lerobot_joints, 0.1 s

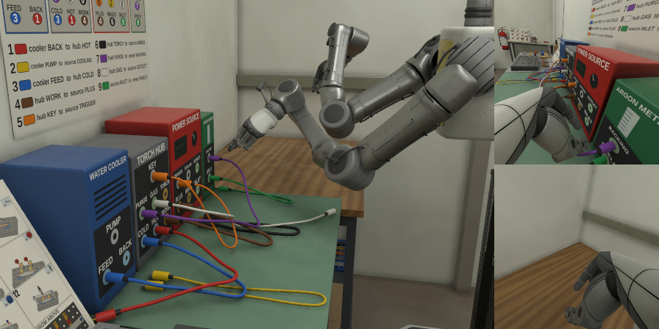R joints 57 -5 49 131 -42 -116 6, 504 -443 292, 37 21 -91, 43 -90 -3, 18, tips 15 27 134, 16 75 136, 7 47 80, -11 43 71. L joints 44 -2 -39 84 -28 -115 135, 698 46 173, 66 -4 -75, -4 -100 2, 8, tips 16 -33 134, 17 -68 135, 6 -47 81, -11 -44 71. Torso joints 740. Base. Camera 330 1410 507, 22 -94 -27, -97 -23 0
{"right_j1.pos": 56.9, "right_j2.pos": -5.0, "right_j3.pos": 49.0, "right_j4.pos": 130.9, "right_j5.pos": -41.7, "right_j6.pos": -115.8, "right_j7.pos": 6.0, "right_grip.pos": 17, "right_thumb_x.pos": 14.8, "right_thumb_y.pos": 27.4, "right_thumb_z.pos": 133.8, "right_index_x.pos": 16.4, "right_index_y.pos": 75.4, "right_index_z.pos": 135.5, "right_middle_x.pos": 6.7, "right_middle_y.pos": 46.9, "right_middle_z.pos": 80.3, "right_ring_x.pos": -10.5, "right_ring_y.pos": 43.3, "right_ring_z.pos": 71.3, "left_j1.pos": 43.9, "left_j2.pos": -2.0, "left_j3.pos": -39.4, "left_j4.pos": 84.2, "left_j5.pos": -27.9, "left_j6.pos": -115.3, "left_j7.pos": 135.2, "left_grip.pos": 7, "left_thumb_x.pos": 15.7, "left_thumb_y.pos": -33.4, "left_thumb_z.pos": 134.0, "left_index_x.pos": 16.8, "left_index_y.pos": -67.7, "left_index_z.pos": 135.5, "left_middle_x.pos": 6.3, "left_middle_y.pos": -46.9, "left_middle_z.pos": 80.7, "left_ring_x.pos": -10.8, "left_ring_y.pos": -43.5, "left_ring_z.pos": 71.3, "t1.pos": 739.9, "forward.pos": 0.0, "left.pos": 0.0, "turn_left.pos": 0.0}

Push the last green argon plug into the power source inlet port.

{"right_j1.pos": 56.9, "right_j2.pos": -5.0, "right_j3.pos": 49.0, "right_j4.pos": 130.9, "right_j5.pos": -41.7, "right_j6.pos": -115.9, "right_j7.pos": 5.9, "right_grip.pos": 17, "right_thumb_x.pos": 14.6, "right_thumb_y.pos": 27.5, "right_thumb_z.pos": 133.8, "right_index_x.pos": 16.0, "right_index_y.pos": 75.5, "right_index_z.pos": 135.9, "right_middle_x.pos": 6.7, "right_middle_y.pos": 47.0, "right_middle_z.pos": 80.0, "right_ring_x.pos": -10.5, "right_ring_y.pos": 43.3, "right_ring_z.pos": 71.1, "left_j1.pos": 46.7, "left_j2.pos": -3.8, "left_j3.pos": -45.4, "left_j4.pos": 78.5, "left_j5.pos": -22.4, "left_j6.pos": -114.9, "left_j7.pos": 143.1, "left_grip.pos": 8, "left_thumb_x.pos": 15.6, "left_thumb_y.pos": -32.5, "left_thumb_z.pos": 134.1, "left_index_x.pos": 16.6, "left_index_y.pos": -68.3, "left_index_z.pos": 135.6, "left_middle_x.pos": 6.2, "left_middle_y.pos": -46.8, "left_middle_z.pos": 80.7, "left_ring_x.pos": -10.8, "left_ring_y.pos": -43.5, "left_ring_z.pos": 71.4, "t1.pos": 739.8, "forward.pos": -0.1, "left.pos": 0.0, "turn_left.pos": 0.0}
